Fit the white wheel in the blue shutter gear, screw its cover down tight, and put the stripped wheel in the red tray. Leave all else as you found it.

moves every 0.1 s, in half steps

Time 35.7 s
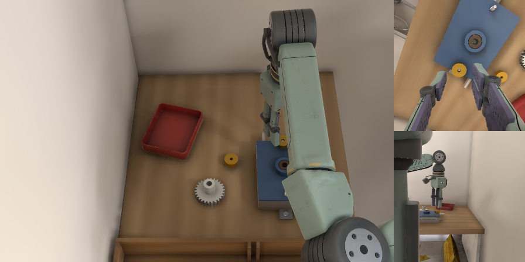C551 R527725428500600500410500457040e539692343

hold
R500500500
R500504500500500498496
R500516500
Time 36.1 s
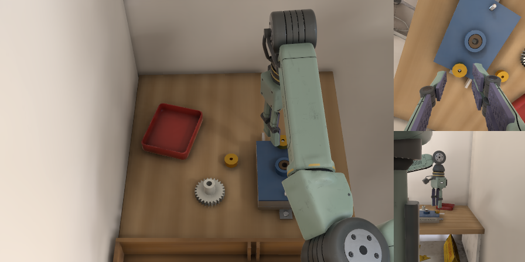C551 R527726428500600500410500457038e539692343

R500532500
R500538498
R500534498
R500524500
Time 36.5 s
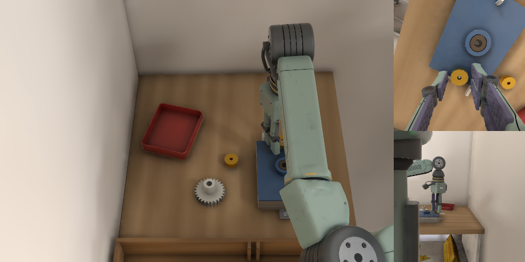C551 R527733428500600500410500457036e538696342

R500514500500500500464
hold
hold
R500500500
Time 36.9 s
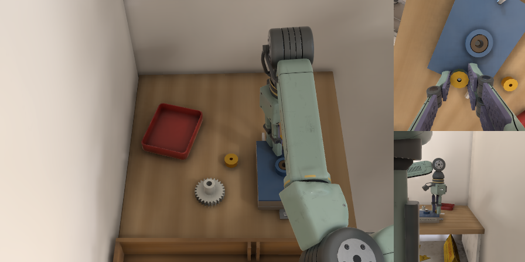C551 R527734428500600500410500457026e538697342

hold
hold
R500500500500492500500
R500500500500452500500
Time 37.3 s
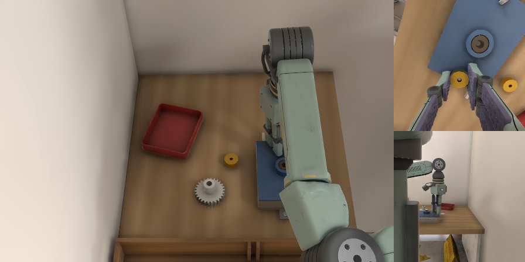C551 R527734428500600500412500452025e538697342

R500500500500408500500
R500500500500386500500
R500500500498380500500e522450494
R500500500498382500500
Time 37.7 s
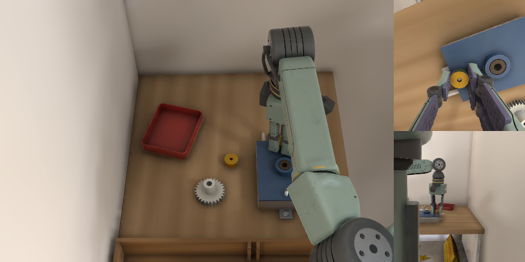C551 R527734428500600500474500403025e542689340

R500500500500380500500e514468499
R500500500500380500500e508484499
R500500500500382500500e498504500
R500500500500382500500e500502500
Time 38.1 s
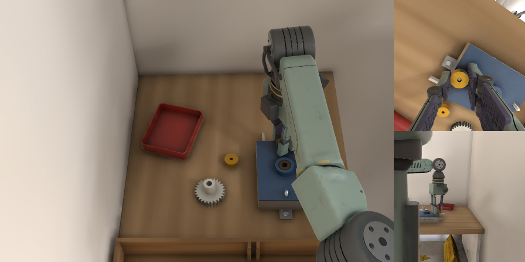C551 R527734428500600500557500418025e544685340

R500500500500380500500e498504500
R500500500500380500500e502494500
R500500500500382500500e500498500
R500500498500380500500e500502500
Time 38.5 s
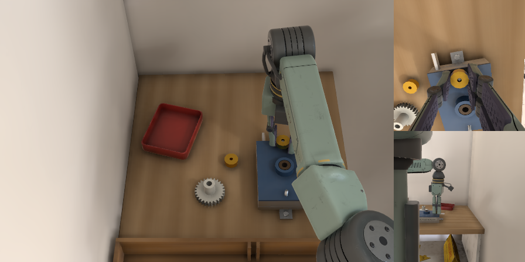C551 R527734428500600500600500490025e544685340

R500500498500382500500e500502500
R500500500500382500500e498504500
R500500500500380500500e500498500
R500500500500378500500e496506502
